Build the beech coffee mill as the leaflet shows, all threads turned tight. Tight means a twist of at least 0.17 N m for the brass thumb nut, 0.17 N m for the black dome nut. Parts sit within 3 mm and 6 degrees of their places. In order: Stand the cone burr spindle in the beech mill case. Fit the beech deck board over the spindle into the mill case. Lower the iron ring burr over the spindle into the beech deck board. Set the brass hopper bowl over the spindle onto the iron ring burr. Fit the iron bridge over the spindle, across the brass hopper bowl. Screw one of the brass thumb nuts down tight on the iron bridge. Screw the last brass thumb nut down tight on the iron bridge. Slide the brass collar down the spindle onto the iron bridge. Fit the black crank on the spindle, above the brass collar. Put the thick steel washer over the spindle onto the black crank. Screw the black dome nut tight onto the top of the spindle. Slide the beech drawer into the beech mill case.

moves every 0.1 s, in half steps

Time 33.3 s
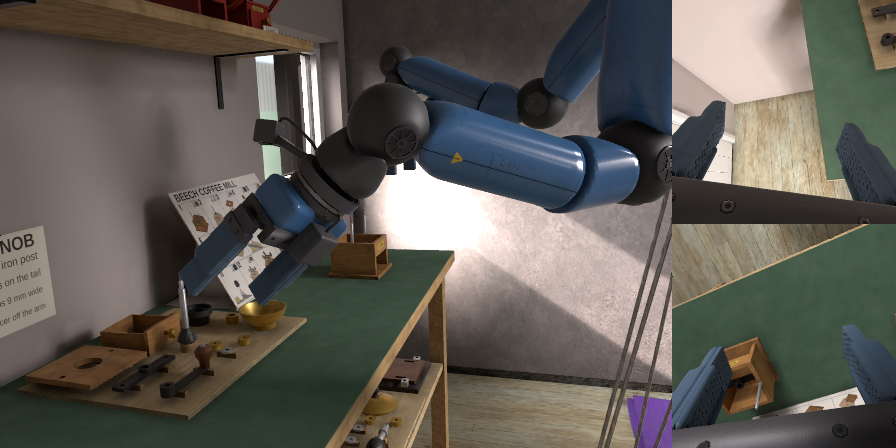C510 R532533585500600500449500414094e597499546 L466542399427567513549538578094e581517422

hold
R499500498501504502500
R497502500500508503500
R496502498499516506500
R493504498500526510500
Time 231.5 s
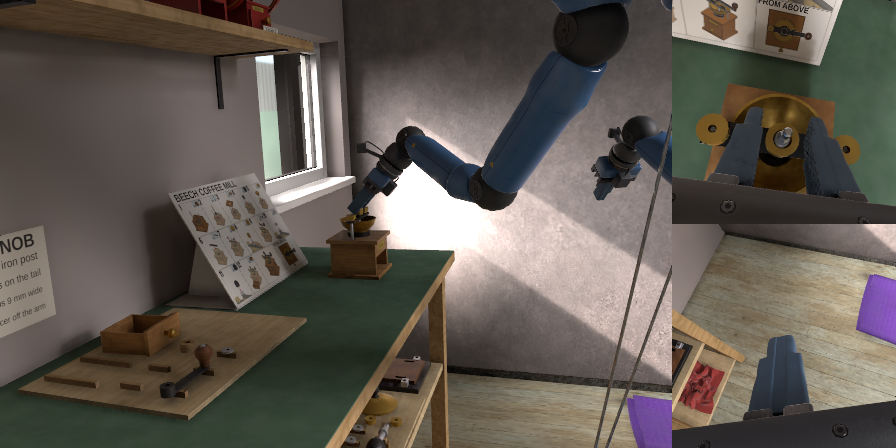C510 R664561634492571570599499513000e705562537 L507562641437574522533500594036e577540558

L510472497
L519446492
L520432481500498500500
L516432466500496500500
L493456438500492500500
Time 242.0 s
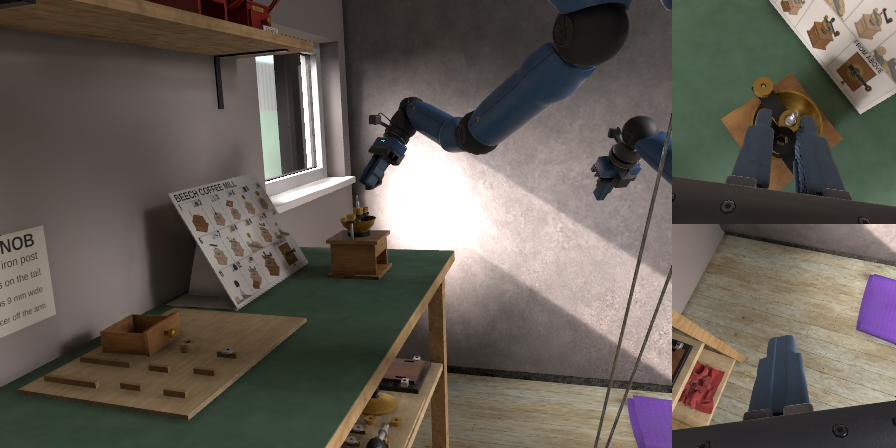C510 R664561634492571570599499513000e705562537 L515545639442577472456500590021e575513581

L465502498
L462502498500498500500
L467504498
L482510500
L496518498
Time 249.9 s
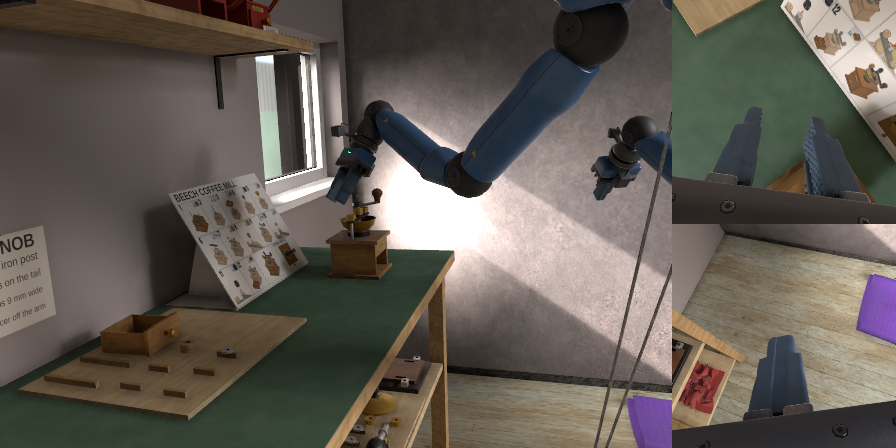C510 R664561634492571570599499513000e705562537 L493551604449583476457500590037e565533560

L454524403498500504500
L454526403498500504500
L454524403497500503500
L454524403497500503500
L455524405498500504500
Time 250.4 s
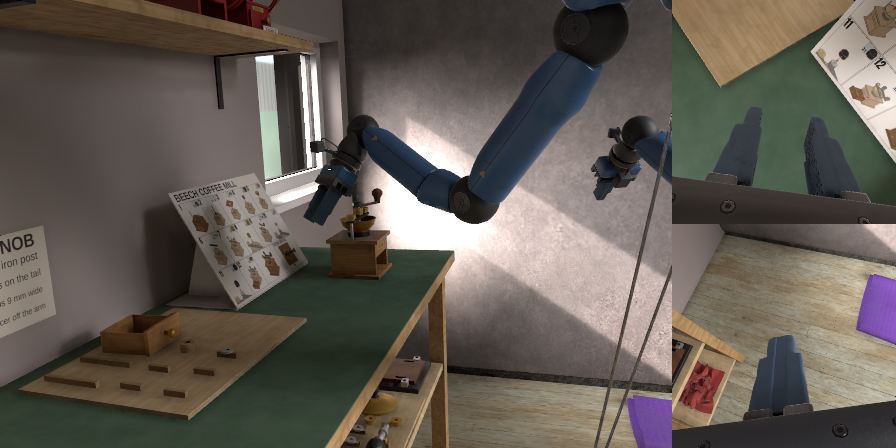C510 R664561634492571570599499513000e705562537 L481558577447581474457500590037e564544544

L455524405498502504500
L455524405498502504500
L454524403498500504500
L454524403498500504500
L455524405
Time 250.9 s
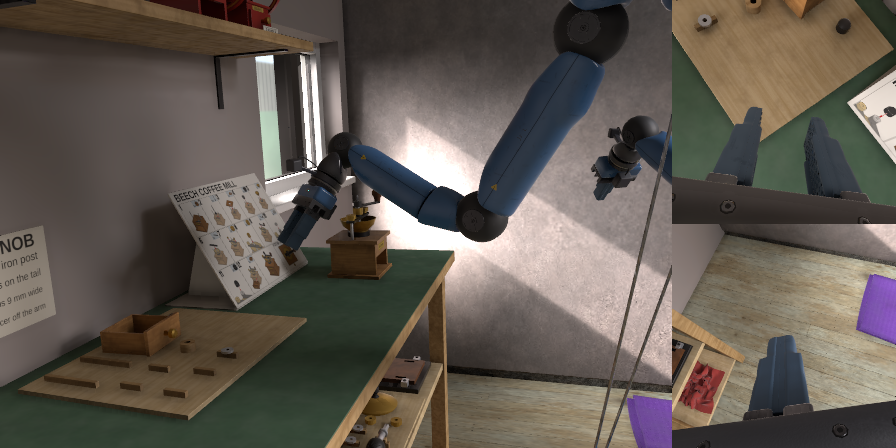C510 R664561634492571570599499513000e705562537 L468565551444579474458500591037e564550529

L455524405498500504500
L455524405
L455524405498502504500
L455522405
L457526406498500504500
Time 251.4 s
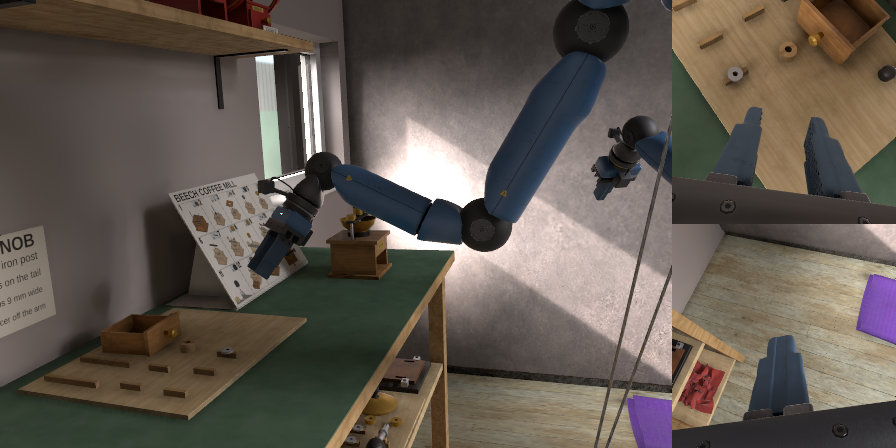C510 R664561634492571570599499513000e705562537 L455572524441577474459499591037e562552518

L457528406498500504500
L458534408
L460540414498500504500
L469546437
L481544461
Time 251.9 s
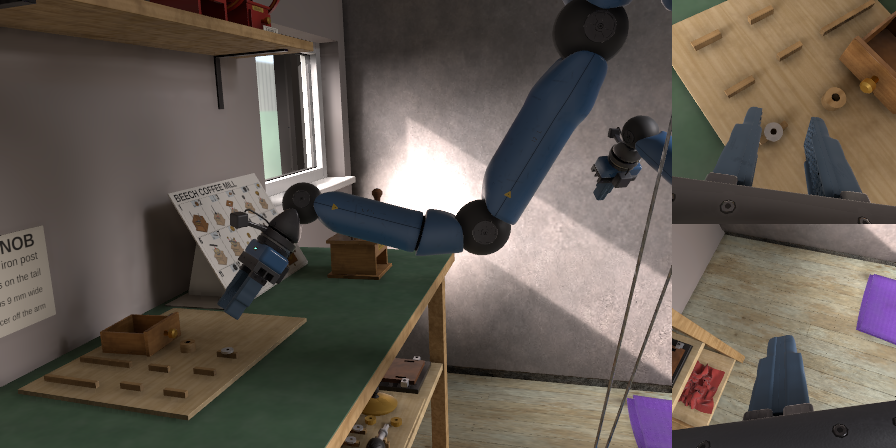C510 R664561634492571570599499513000e705562537 L445583503439575473459499591037e559551510

L492526484
hold
hold
hold
hold
hold
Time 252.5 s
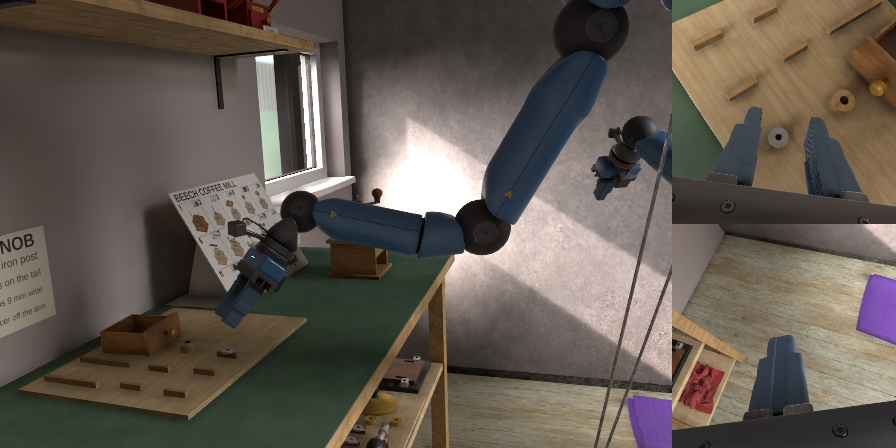C510 R664561634492571570599499513000e705562537 L444585501439575473459499591037e559551509

L493518498498502501500
L486536496
L487542497
L493540498
L499534498
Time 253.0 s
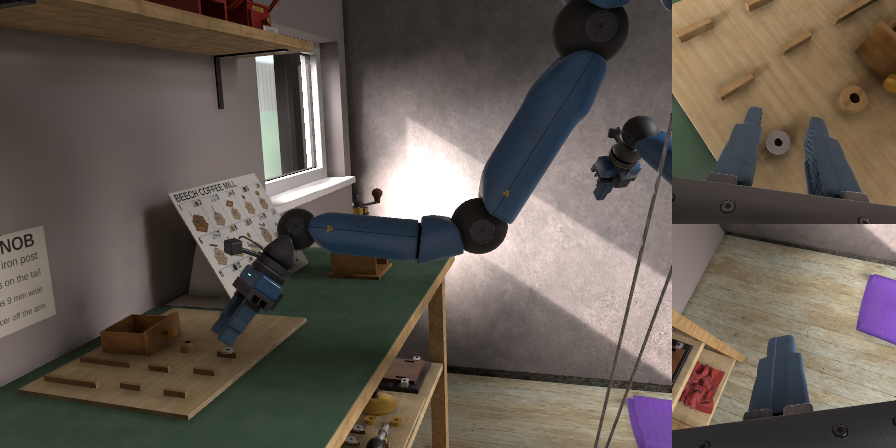C510 R664561634492571570599499513000e705562537 L442594501439574473459500591037e557550509

L500522500
L500510500
L500502500
hold
L500500500500500500462
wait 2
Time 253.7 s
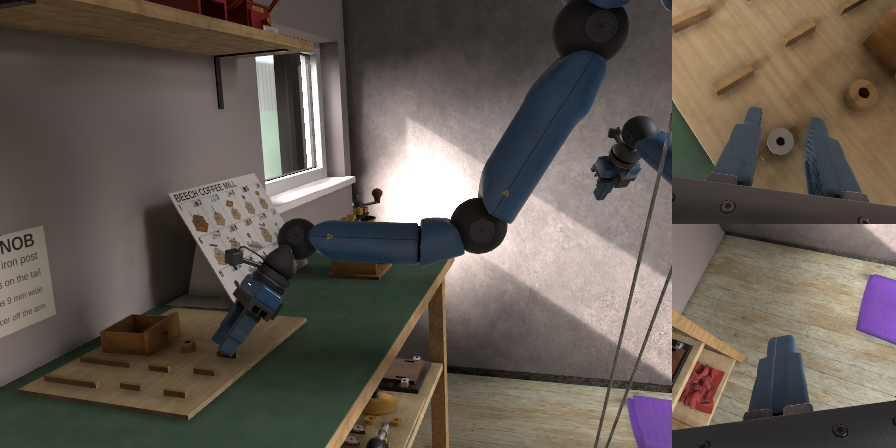C510 R664561634492571570599499513000e705562537 L442597501439574473459500591037e557550509

hold
hold
hold
hold
hold
L505472506
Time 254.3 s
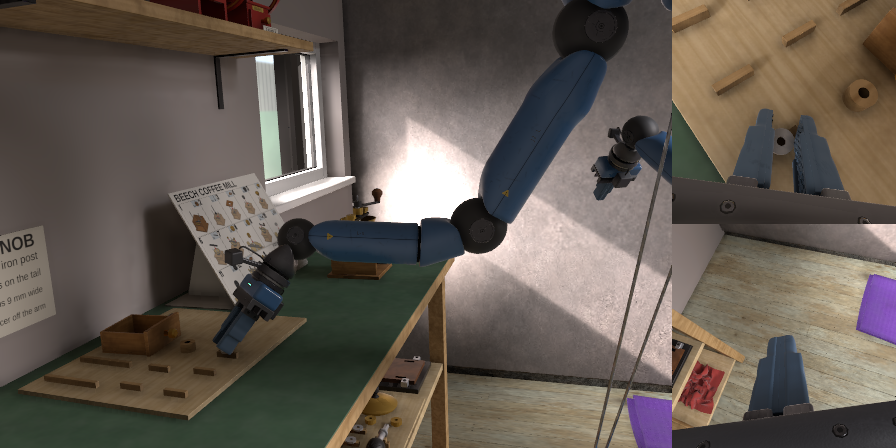C510 R664561634492571570599499513000e705562537 L442596501439574473459500591020e557550509

L511444517500502500500
L526438544500504500500
L542446569500504500500
L551454585500504500500
L555462589500504500500
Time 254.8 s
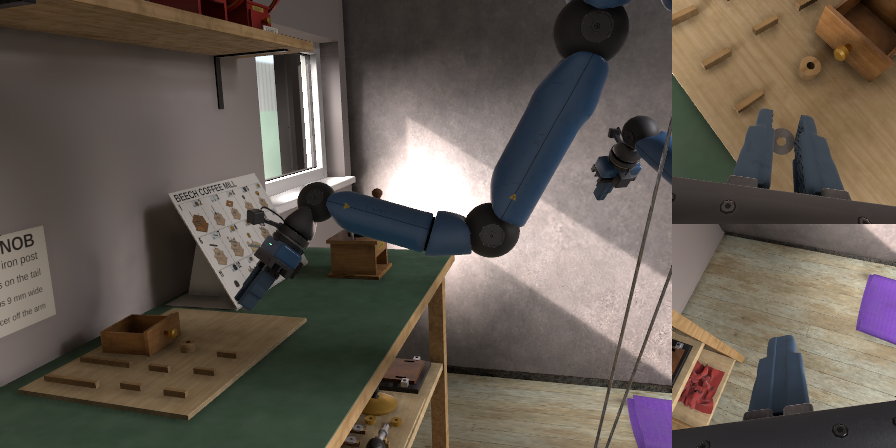C510 R664561634492571570599499512000e705562537 L452581517437574475463499593020e564553513

L554466591500506500500
L554468591500506500500
L555470592500504500500
L553470593500504500500
L552468592499506498500
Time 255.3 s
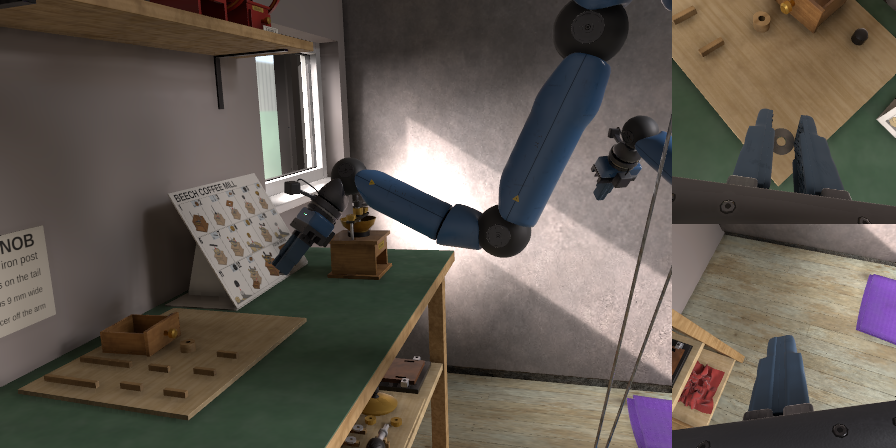C510 R664561634492571570599499512000e705562537 L467572543436574478468500595020e571556520

L554468591500506497500
L555468592502504499500
L555468592500504500500
L552468592500506500500
L554470591500506500500
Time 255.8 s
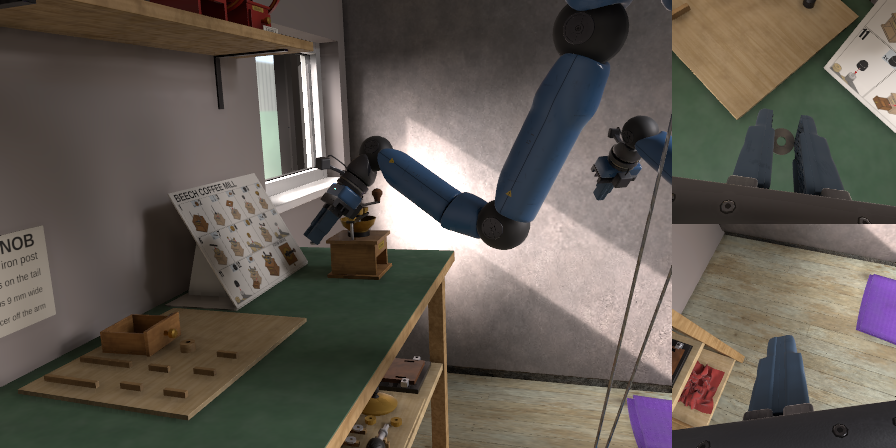C510 R664561634492571570599499512000e705562537 L482564568435574481472500596020e574554529

L554470591500506500500
L554468591
L554468591502504499500
L554468591502506499500
L554468591500506500500
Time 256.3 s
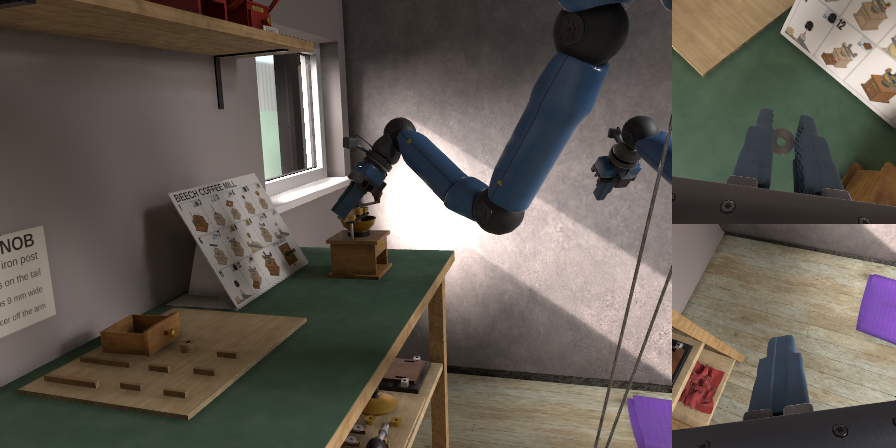C510 R664561634492571570599499512000e705562537 L497555593435574485477500597020e575550542

L554468591500506500500
L554468591500506500500
L551470587500506500500
L543474574
L533480556502502499500
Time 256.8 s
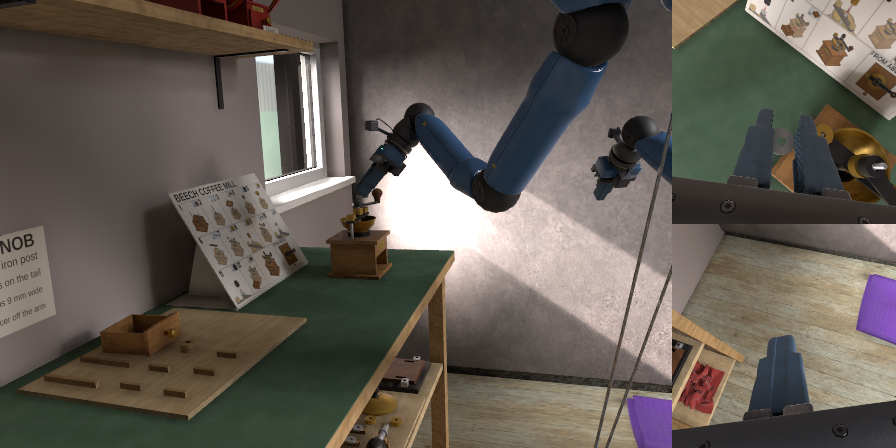C510 R664561634492571570599499512000e705562537 L511547616434574487481500598020e578541558

L518488529502502499500
hold
hold
L499500498
hold
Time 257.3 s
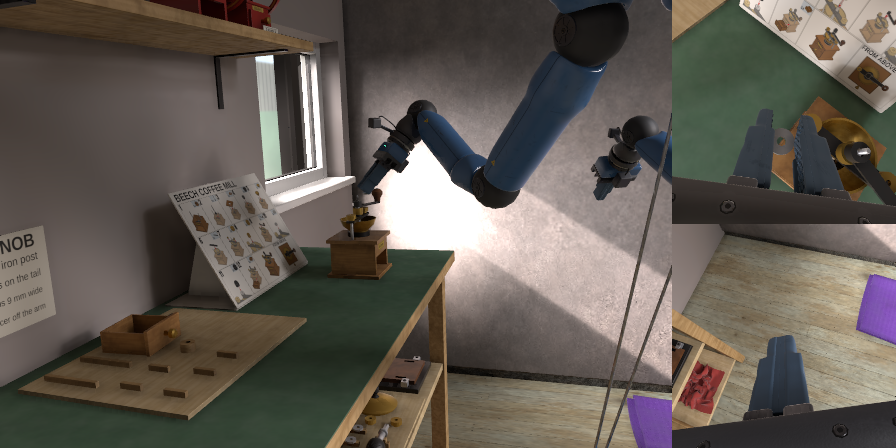C510 R664561634492571570599499513000e705562537 L512546618434574488482500598020e579540560

hold
L493500526
L486500553
L483502568
L482502572
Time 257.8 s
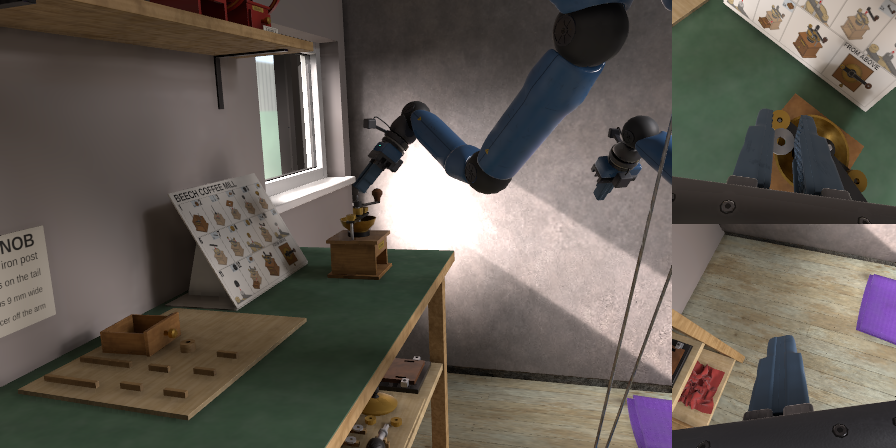C510 R664561634492571570599499513000e705562537 L509547630434574487481500598020e577533567

L482500566
L486502555
L491508530
L496516508
L499520498
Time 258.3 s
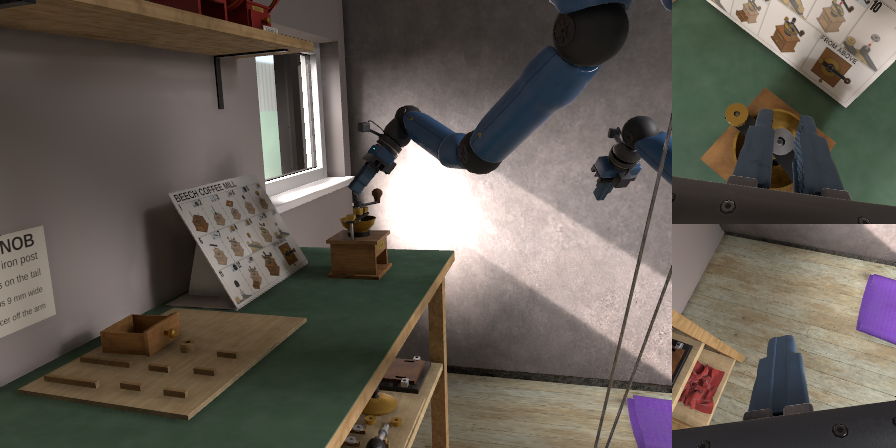C510 R664561634492571570599499513000e705562537 L507550639434574488481500598020e574523574

L500518497
L502518499
L500518500
L500512500
hold
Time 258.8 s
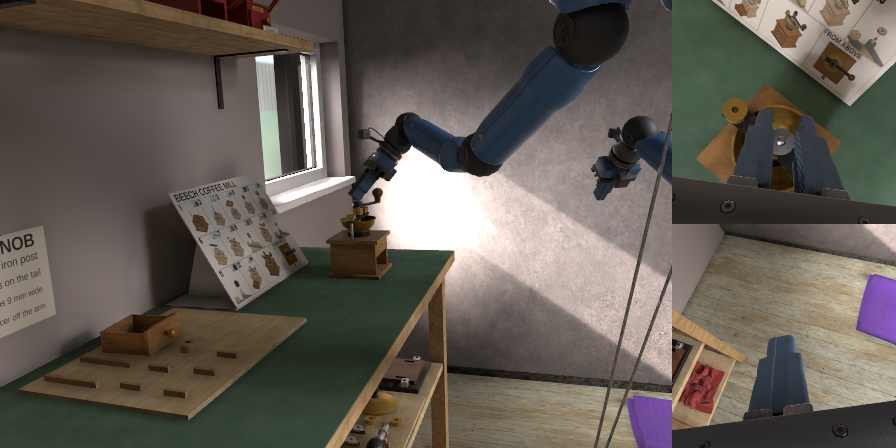C510 R664561634492571570599499513000e705562537 L507553639434574488481500598020e575524573

hold
L499502498500500500511
hold
L500500500
hold
hold
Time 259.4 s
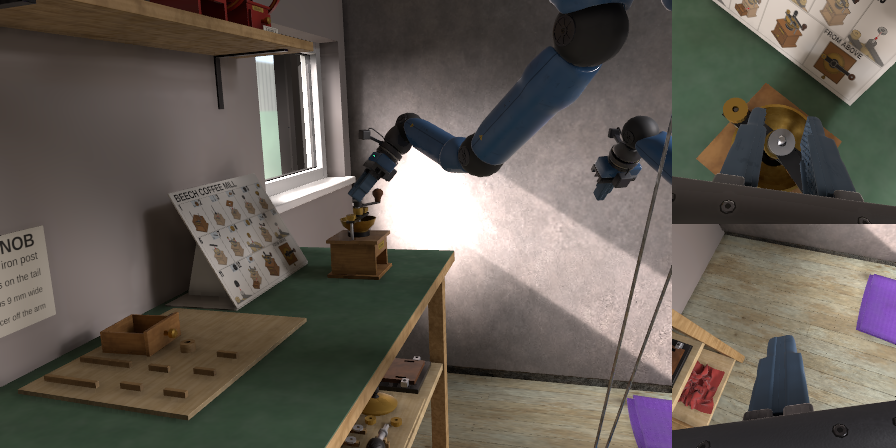C510 R664561634492571570599499513000e705562537 L507554639434574488481500598031e575524573

hold
hold
hold
L508474501
L519454498503500500500
L525458474512500495500
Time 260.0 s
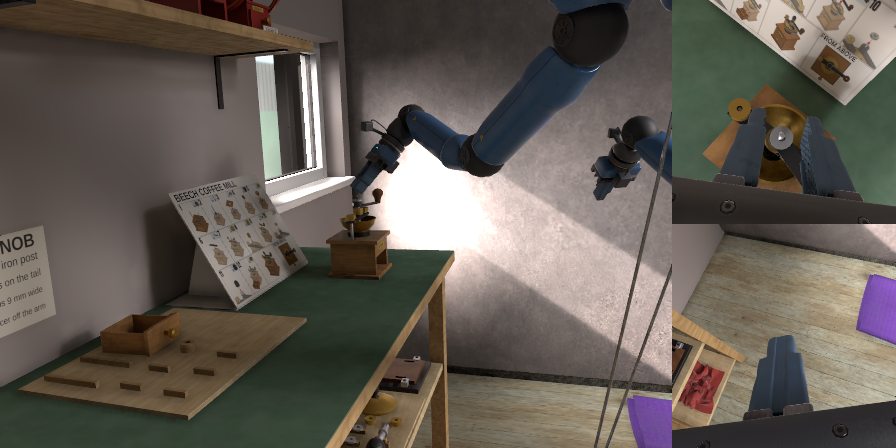C510 R664561634492571570599499513000e705562537 L509547638434575489482498598031e576524573

L525476446524498491508
L516500425530498489500
L509522413531498490500
L505532408531498490500
L506534410531498490500
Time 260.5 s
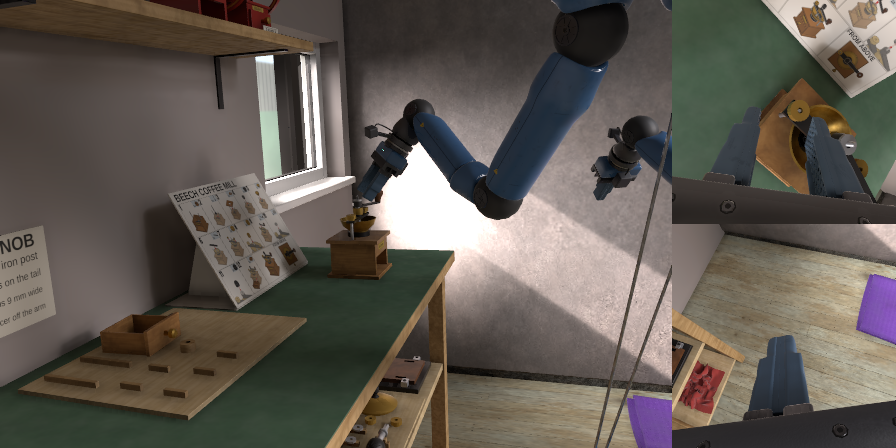C510 R664561634492571570599499513000e705562537 L513550617442581511479472594039e578544553

L506532412532498492500
L506532412532498495500
L506532410532498495500
L504532411533498496500
L504536417533498496500
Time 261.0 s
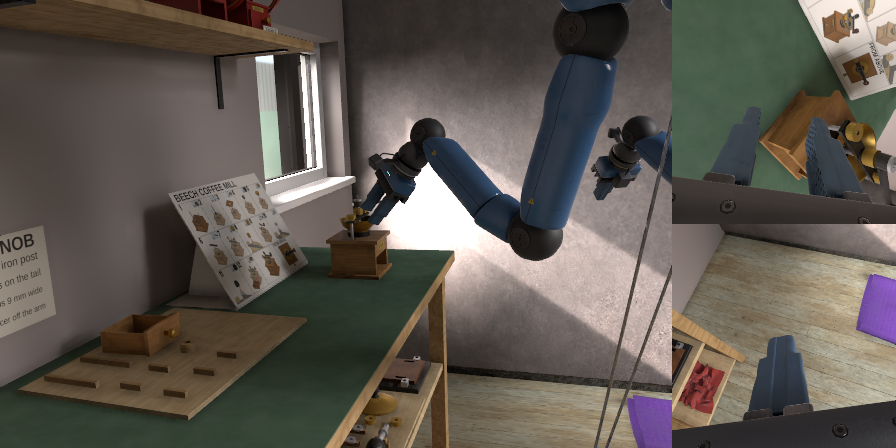C510 R664561634492571570599499513000e705562537 L514559592446576535476445580039e587559524

L505544424532498497500
L504548448526498500500
L502544475520498499500
L501528492
L499510498503500500500
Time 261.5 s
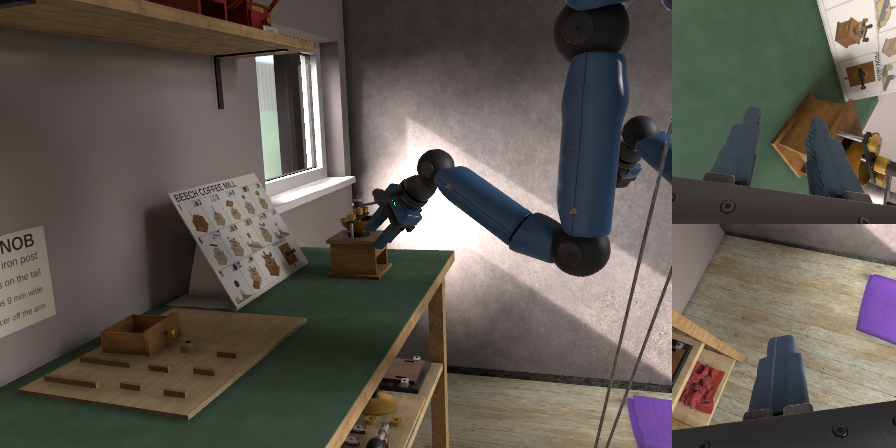C510 R664561634492571570599499513000e705562537 L515569583446569548474432568039e601562506

L498502501
hold
hold
hold
B501502501
B503510505
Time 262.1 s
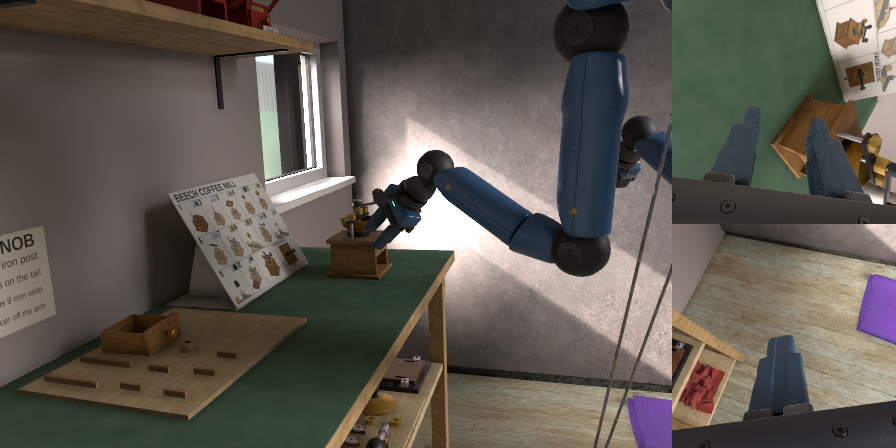C510 R664561634491571570599499513000e705562537 L514569582446569548474432568039e600562506

B506521511
B509534518
B512544523
B515552527
B516557530
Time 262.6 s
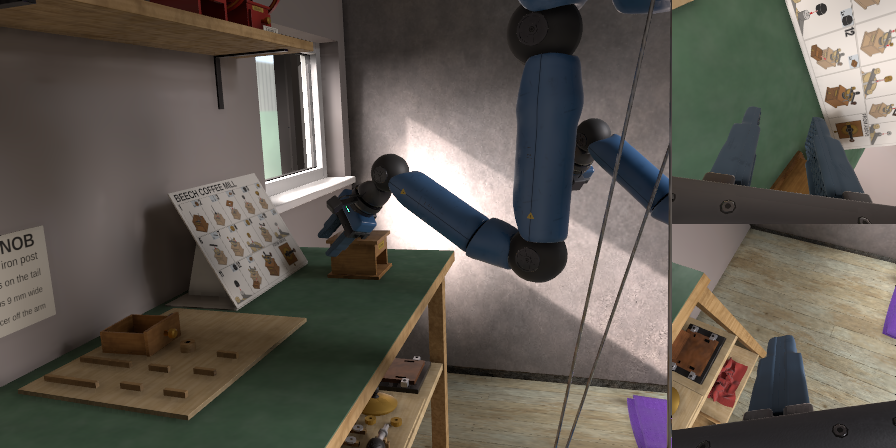C510 R629561633486571569598499521000e682562539 L485569569442569543468432566039e580562501

B516560532
B516560532
B516558531
B515554529
B513548525
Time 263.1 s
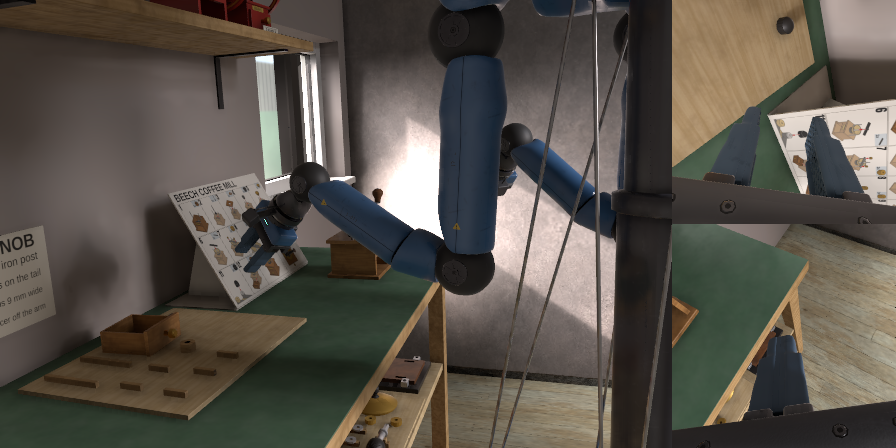C510 R580561626478571567595499532000e643562540 L444570546438569536461432562039e547562489

B511540521
B508529516
B505517510
hold
hold
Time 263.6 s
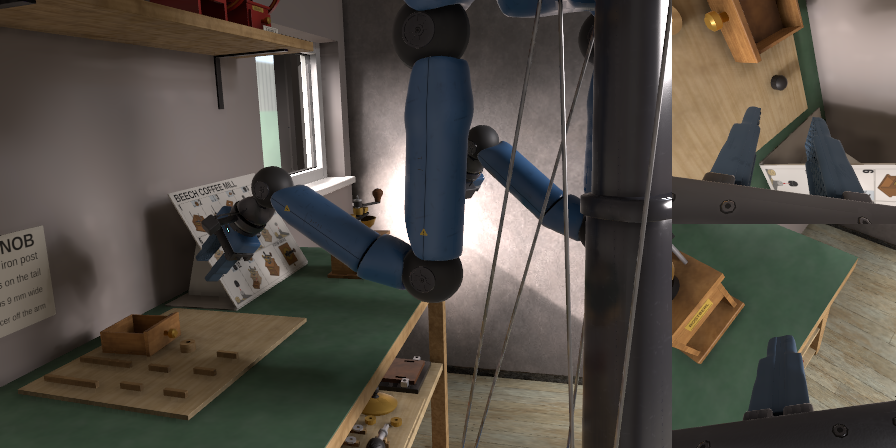C510 R563561622476571566593499536000e627562538 L431570536436569534458432560039e533562483

hold
hold
hold
hold
hold
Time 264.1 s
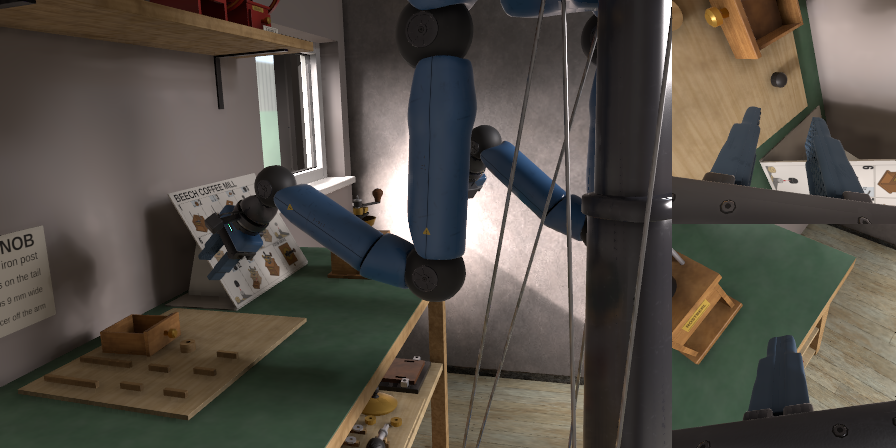C510 R564561623475571566593499536000e627562538 L431570537436569534458432560039e534562483

hold
hold
hold
L493504501498494494500
L485510504495486488500
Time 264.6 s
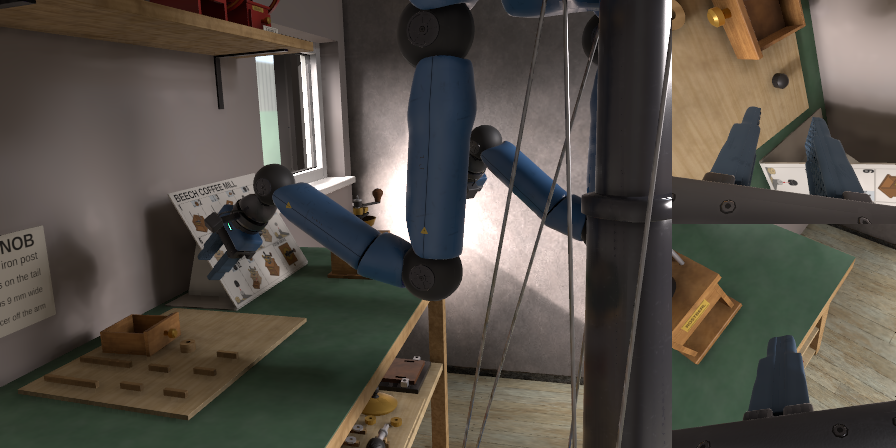C510 R564561623475571566593499536000e627562538 L431570537437571531454434559039e532562484

L478514508493478485500
L474516509492474481500
L473518512492472478500
L475518510494470477500
L475518510495472478500
